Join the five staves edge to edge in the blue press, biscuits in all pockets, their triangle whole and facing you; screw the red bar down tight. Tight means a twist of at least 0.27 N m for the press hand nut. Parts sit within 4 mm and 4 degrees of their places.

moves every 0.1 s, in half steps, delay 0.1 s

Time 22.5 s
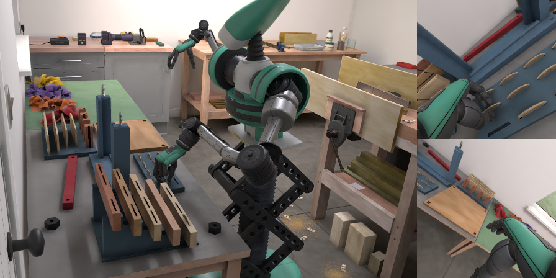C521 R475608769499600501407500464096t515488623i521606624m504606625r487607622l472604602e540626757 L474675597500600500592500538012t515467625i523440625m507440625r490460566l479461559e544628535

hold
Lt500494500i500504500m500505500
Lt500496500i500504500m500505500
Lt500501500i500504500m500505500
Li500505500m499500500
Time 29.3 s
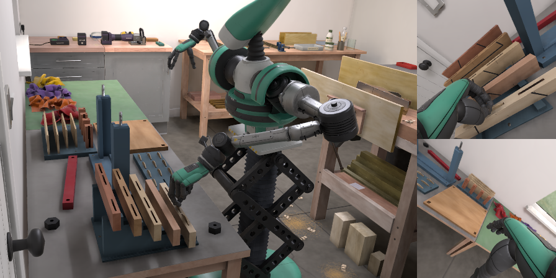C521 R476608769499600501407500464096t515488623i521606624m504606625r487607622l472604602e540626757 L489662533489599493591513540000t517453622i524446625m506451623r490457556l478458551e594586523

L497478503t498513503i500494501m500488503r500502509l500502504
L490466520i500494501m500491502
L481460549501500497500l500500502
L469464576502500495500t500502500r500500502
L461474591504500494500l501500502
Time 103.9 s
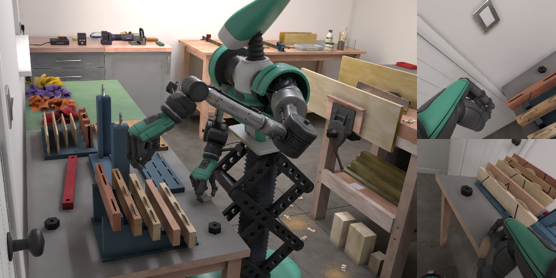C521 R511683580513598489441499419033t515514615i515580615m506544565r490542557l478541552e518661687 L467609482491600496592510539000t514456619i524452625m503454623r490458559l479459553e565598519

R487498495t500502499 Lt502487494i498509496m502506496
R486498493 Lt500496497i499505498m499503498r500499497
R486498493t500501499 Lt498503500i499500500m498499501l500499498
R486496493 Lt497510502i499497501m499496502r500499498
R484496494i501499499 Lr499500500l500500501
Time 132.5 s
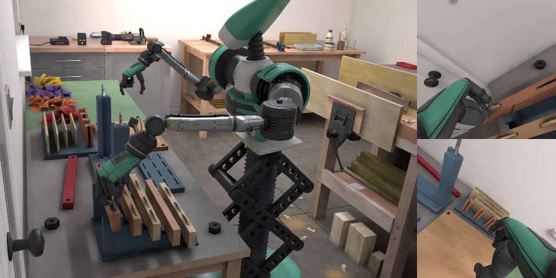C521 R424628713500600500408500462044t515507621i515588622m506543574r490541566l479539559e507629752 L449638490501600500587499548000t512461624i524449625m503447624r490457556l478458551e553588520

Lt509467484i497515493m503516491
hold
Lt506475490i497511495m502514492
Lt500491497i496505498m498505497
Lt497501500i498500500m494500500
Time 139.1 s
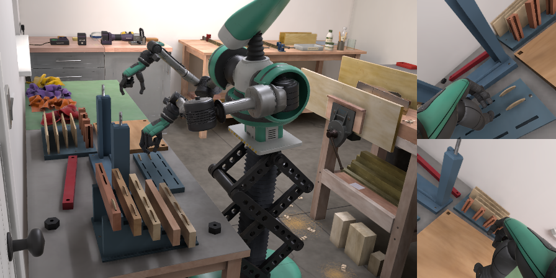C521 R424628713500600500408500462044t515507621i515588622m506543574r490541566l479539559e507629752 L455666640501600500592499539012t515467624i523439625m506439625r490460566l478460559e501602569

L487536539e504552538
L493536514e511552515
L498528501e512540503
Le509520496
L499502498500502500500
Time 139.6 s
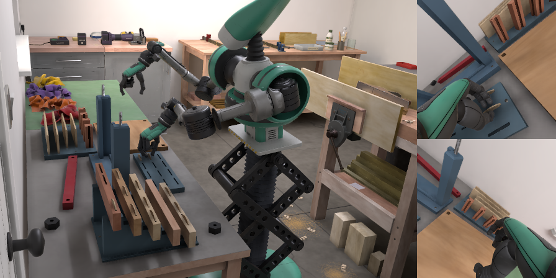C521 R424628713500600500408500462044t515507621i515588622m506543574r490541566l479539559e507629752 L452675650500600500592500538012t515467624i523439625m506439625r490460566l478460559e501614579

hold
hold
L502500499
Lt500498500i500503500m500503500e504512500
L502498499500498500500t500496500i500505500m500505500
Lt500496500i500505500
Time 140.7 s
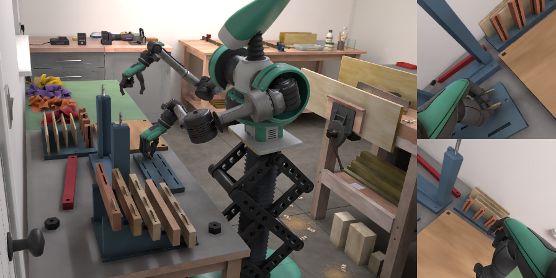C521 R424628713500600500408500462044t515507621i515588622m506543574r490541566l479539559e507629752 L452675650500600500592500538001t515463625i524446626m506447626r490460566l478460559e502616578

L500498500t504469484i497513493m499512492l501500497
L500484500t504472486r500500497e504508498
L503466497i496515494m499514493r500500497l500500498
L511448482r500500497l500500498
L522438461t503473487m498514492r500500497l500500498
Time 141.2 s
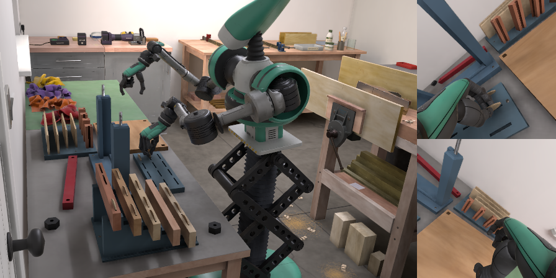C521 R424628713500600500408500462044t515507621i515588622m506543574r490541566l479539559e507629752 L452672650501600501592499538000t516459623i525447625m507446625r491460562l479460556e502616578

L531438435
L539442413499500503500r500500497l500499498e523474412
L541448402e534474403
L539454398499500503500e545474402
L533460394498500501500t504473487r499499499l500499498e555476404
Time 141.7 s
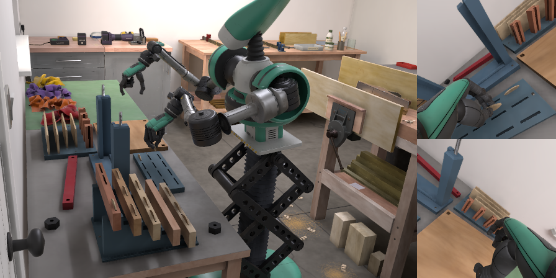C521 R424628713500600500408500462044t515507621i515588622m506543574r490541566l479539559e507629752 L460657633499600500592501538000t516460624i526448625m507446625r491460558l479459553e506611560

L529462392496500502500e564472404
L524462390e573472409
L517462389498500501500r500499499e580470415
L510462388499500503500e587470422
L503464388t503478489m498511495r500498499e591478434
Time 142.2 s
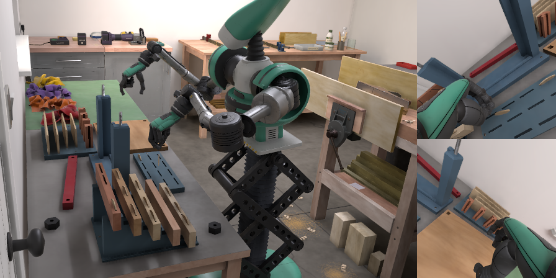C521 R424628713500600500408500462044t515507621i515588622m506543574r490541566l479539559e507629752 L466648607497600499592503538000t516454622i525450624m507450623r490459557l478458551e523604537

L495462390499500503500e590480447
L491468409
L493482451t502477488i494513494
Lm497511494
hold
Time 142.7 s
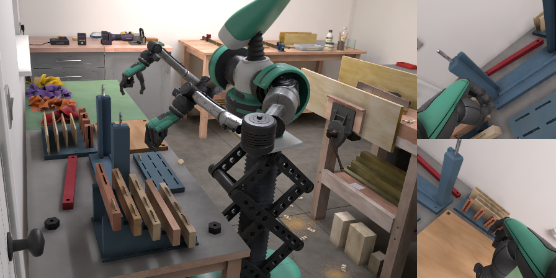C521 R424628713500600500408500462044t515507621i515588622m506543574r490541566l479539559e507629752 L465640584495600499592505538000t517454622i524449625m508451624r490457556l478458551e542599525

L500500500t502482491i500514494m498508495r500499498l500499499
R503500497500498500500t500502496i500496494 Lt503486493i502511496m500505497
R509504487500494500500t500508488i501491486 L502498499t502496497i502505498m501500499r500501502l500501501
R517512475499488498500t501511486i502489487 Lt500510501i501493501m501490502r500502506l501503505
R527524459497480497500t501510490i502490493 Lt499517502i502485502m501486503r500501507l501503508
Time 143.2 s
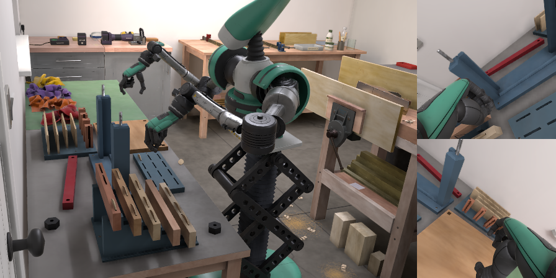C521 R424629712500600500408500460037t515510616i515582615m506543574r490541566l479539559e507630752 L465640583495600499592505538000t515454621i523449625m504451623r490457555l478458550e542599525

R539532447496472495500t501506498i500501500 Li502488501m500487502r500501505l500501505
R548538438496468495500t501506498i501494498m500500499r500500499 Li500494500m501493501l500500502
R552540436497466497500t500502499i500496499m500500501r500499500 Lt500503501r500500502l500500502
R556542435494466496500t500502499m500500501 Li499501500m501500500r500500502
R556542436494466496500t500499500i500498500 Lt501499501r500500502
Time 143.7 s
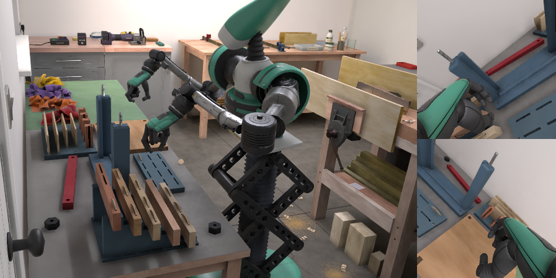C521 R434637699504600498420502440020t517522606i517571607m506543574r490540565l479539559e511634750 L465640584495600499592505538019t514470624i524436626m506436626r490459563l478461557e542599525

R557542438496466495500t500506498i501492497m500500497r500501498l500501499 Lt501499500i500501499r500500502l501500501
R561544441496466495500t500501500i500501500m500501500r500500501l500500501
R563544442496466495500m500500501r500500501l500500501 Lt500499500i500501499m500501499r500501501
R563544442496466495500i499504502 Lt500499500
R564544444496466495500 Lm500501500
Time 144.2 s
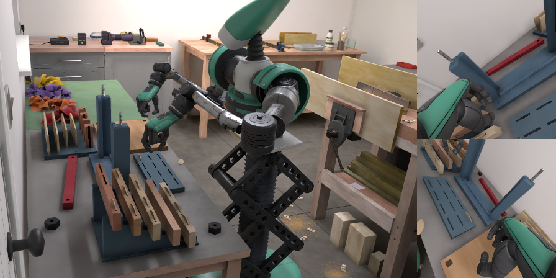C521 R449648683508600496441502419017t517524606i517569607m506544574r490540566l479539560e518639747 L465640584495600499592505538017t515469624i524437625m506437625r490459566l479461559e542599525

R565546446496466495500
R566546447496466495500
R568546447496466495500
R569546448496468495500
R571546449496468495500
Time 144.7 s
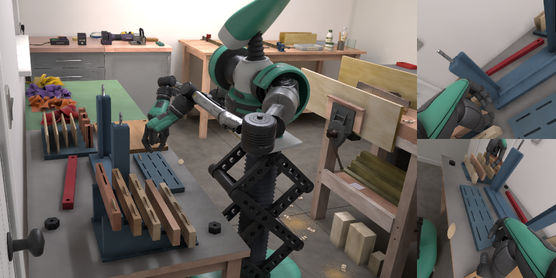C521 R467661668514599496470501405018t516524606i517570608m506543575r490540566l478539560e524641746 L465640584495600499592505538016t515469624i524438625m506438625r490460566l479461559e542599525

R572546451496468495500
R570546452496468495500
R568544455497470495500
R558540464498474496500
R538532478497484497500
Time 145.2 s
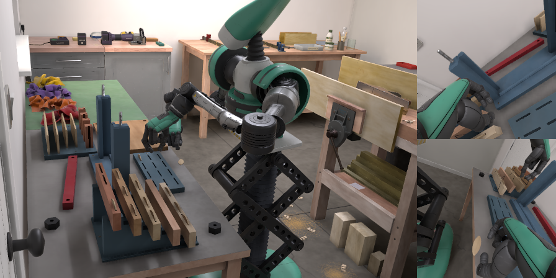C521 R483671657518598498494499400018t516523606i517570608m506543575r490540566l478539560e525643745 L465640584495600499592505538016t515469624i524438625m506438625r490460566l479461559e542599525

R519524489497492499500
R507514497
hold
hold
hold
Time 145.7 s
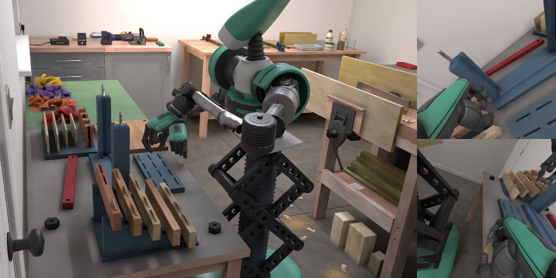C521 R489677654519598498502498400018t516523606i517570608m506543575r490540566l478539560e526643744 L465640584495600499592505538016t515469624i524438625m506438625r490460566l479461559e542599525

R499508498
R500518496
R499528494
R498528496e507508490
R497524497
R497518499
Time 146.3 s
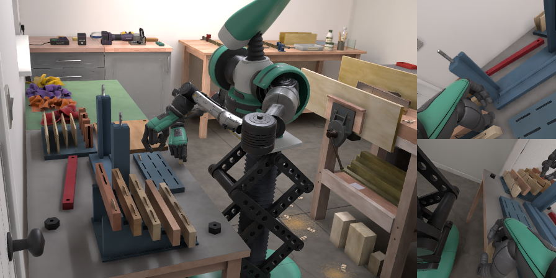C521 R488681653519598499502498400018t516523606i517570608m506543575r490540566l478539560e526644743 L465640584495600499592505538016t515469624i524438625m506438625r490460566l479461559e542600525

hold
R500502500503500501500
hold
hold
R496500500
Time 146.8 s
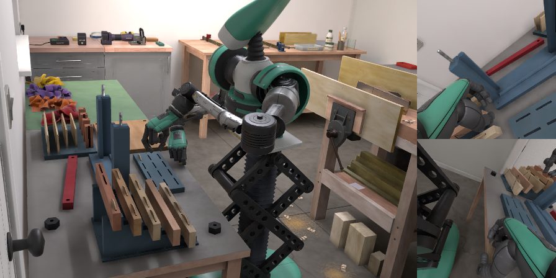C521 R488684653519598500502499400018t516523606i517570608m506543575r490540566l478539560e527645743 L465640584495600499592505538016t515469624i524438625m506438625r490460566l479461559e542600525

R491500500
R489500501
R487500500
R484500499
R482500499
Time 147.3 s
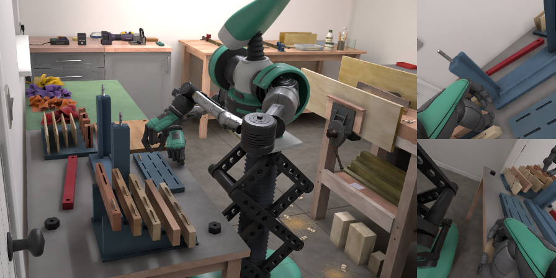C521 R486684653519598500502499400018t516523606i517570608m506543575r490540566l478539560e525645742 L465640584495600499592505538016t515469624i524438625m506438625r490460566l479461559e542600525

R482500499
R482498499
R482498499
R484498499t500499500i500501500
R491488500498500501500
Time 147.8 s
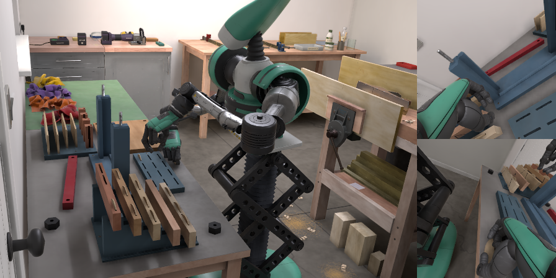C521 R481684653519598500502499400018t517524606i517570608m506543575r490540566l478539560e522646741 L465640584495600499592505538016t515469624i524438625m506438625r490460566l479461559e542600525

R500480500t500497500i500502500
R501480502499500507500t500496500i500504500
R496488500501500511500t500498500i500502500
R493494499500500515500t499495501i499505500
R493496499500500515500t499498500i499502499
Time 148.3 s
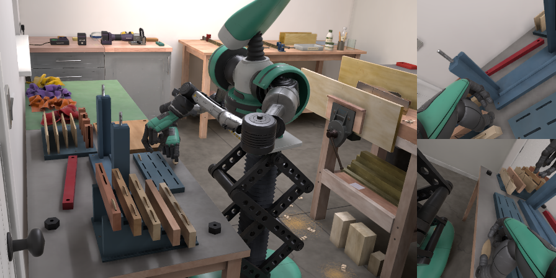C521 R480680653514599499502499400024t517520606i517574608m506543575r490540566l478539560e521645741 L465640584495600499592505538016t515469624i524438625m506438625r490460566l479461559e542600525

R494496501500500515500t499493505i499507505
R494496501500500513500t500498500i500502500
R494496501499500512500t499494506i499506506
R494498501499500512500t499495506i499505506
hold
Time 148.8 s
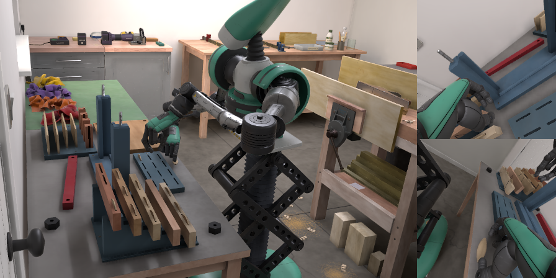C521 R478680653503600499502499400033t516514610i516580611m506543575r490540566l478539560e523645743 L465640584495600499592505538016t515469624i524438625m506438625r490460566l479461559e542600525

Ri500501502
hold
hold
R504502500500494500500
R509506500500488500500
R507508501
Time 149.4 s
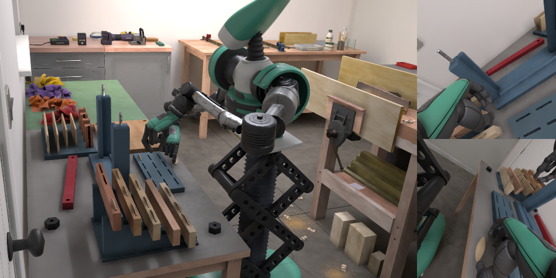C521 R477680653500600499504499400039t515510616i515585617m506543575r490540566l478539560e523644743 L465640584495600499592505538016t515469624i524438625m506438625r490460566l479461559e542600525

R503510501
R500508500
R502508499e506506493
R502506499e506504495
R501506502t500501499i500499499e503502497
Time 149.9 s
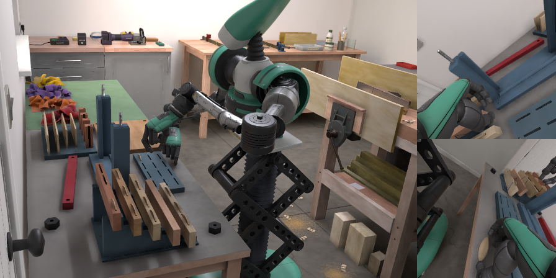C521 R478682653500600499508499400039t515509615i515584617m506543575r490540566l478539560e523644743 L465640584495600499592505538016t515469624i524438625m506438625r490460566l479461559e542600525

R501508502t501504500i501496500m500500499r500500499l500500499e502500499
R500508500t501505500i501495500m500500497r500500497l501500497e502500499
R500508500t501505500i501495499e501500497
R500510500t501505500m500500497r500500497l501501497
R500510500m500500497r500500497l501500497
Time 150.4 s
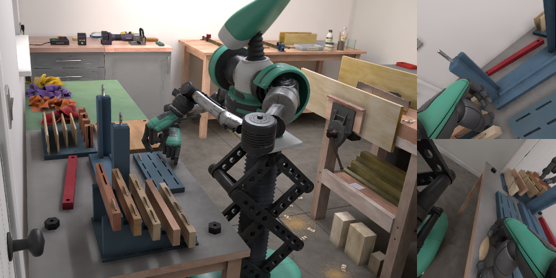C521 R478682653500600499508499400036t515511614i516580616m506543572r490540564l479539557e523644743 L465640584495600499592505538016t515469624i524438625m506438625r490460566l479461559e542599525

R499510498t501504500i499500500m500500497r500500497l500500498
R499510498499498498500t501505500i500499500m500500497r500500497l500500498
Ri500499499m500500497r500501498
R500510500t501505500m500500497r500501498l500501498
hold
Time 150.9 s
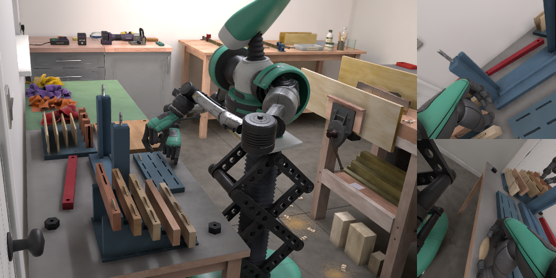C521 R478683653500600499508499400033t515512613i516577615m506543568r490540560l479539554e523645743 L465640584495600499592505538016t515469624i524438625m506438625r490460566l479461559e542600525

Rt501504499i500499499m500501498r499501499l500501499
Rr499501499l500501499
Ri500499499
Rr500501499
Rt500504500i500498499
hold
R500504500
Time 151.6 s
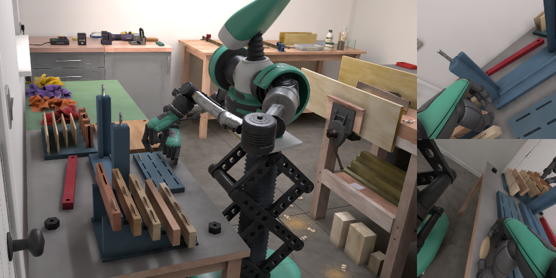C521 R478683653500600499509499400033t515513611i516578613m506544565r490542557l478541552e523645743 L465640584495600499592505538016t515469624i524438625m506438625r490460566l479461559e542600525

R500502500t500504499
R500500500t501504499
R500496500
R500488500i500498499
R496480500
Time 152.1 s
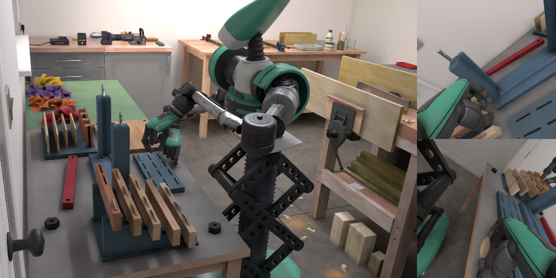C521 R478683653500600499508499400031t515515611i515578612m506544565r490542557l478541552e523645743 L465640584495600499592505538016t515469624i524438625m506438625r490460566l479461559e542600525

R489476496
R484476494
R483478492
R487484495t499502499
R494492496
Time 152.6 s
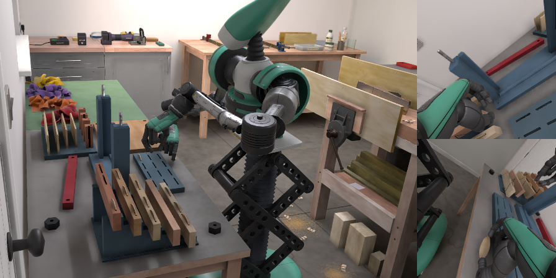C521 R475678652500600499508499400031t515515611i515578612m506544565r490542557l478541552e519645742 L465640584495600499592505538016t515469624i524438625m506438625r490460566l479461559e542600525

hold
Rt500503500
hold
R500498500
R497492499 L498504496502502504500
R494484496 L497510495504506509500
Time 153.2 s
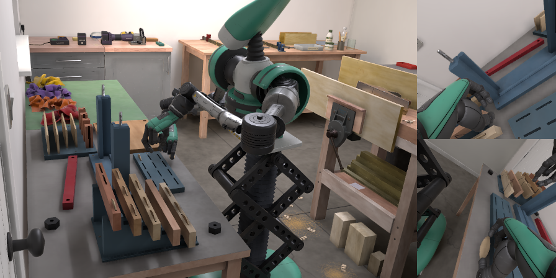C521 R475676652500600499508499400031t515515610i515578612m506544565r490542557l478541552e518645741 L465640584495600499592505538016t515469624i524438625m506438625r490460566l479461559e542600525

R492480493501504497500 L498520490507510519500
R491478486502508495500 L497524488507514525500
R487474477504512489500 L499526487509516529500
R483470468506514484500 L502524490511516533500
R481466458507518481500 L506524493511518533500
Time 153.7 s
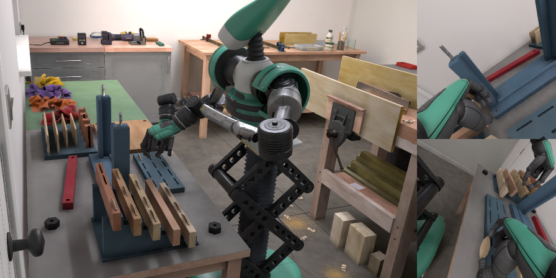C521 R472671648505600501502501400031t515515610i515578612m506544565r490542557l478541552e513647738 L464645582477597506594520529016t515469624i524438625m506438625r490460566l479461559e553602521

R481466454508520479500 L510520498511518533500
R479468450508522479500 L513516500511518533500
R478470448508522479500e454514429 L515514504511518534500
R481474445508522479500 L519512507511518534500
R482476442508520479500 L520510510509518533500
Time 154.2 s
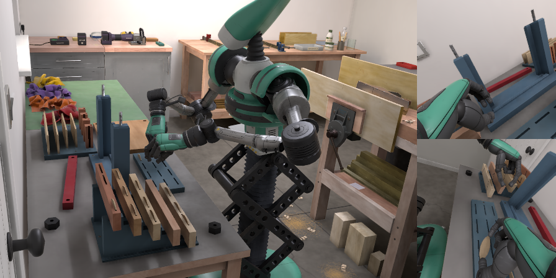C521 R468663637524597504485508401031t515515610i515578612m506544565r490542557l478541552e500651723 L465649582453586520588544518016t515469624i524438625m506438625r490460566l479461559e571603520

R481480440508520479500 L523508516509518533500
R480482439510520480500 L524506518509518533500
R480488437510520480500 L525504521509518533500
R481492436509520481500 L525502526509518533500
R483496440508518483500 L524502533509518533500
